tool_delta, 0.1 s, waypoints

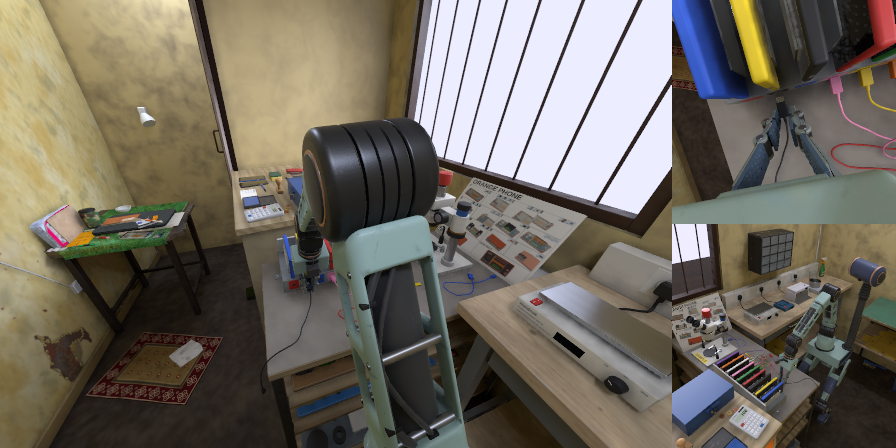R -86 523 538, -9 96 26, 95 0 31, 15. Base. Camera 1391, 0 48 88, 100 0 0

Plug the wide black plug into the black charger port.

R506500502500500500485 B500500500
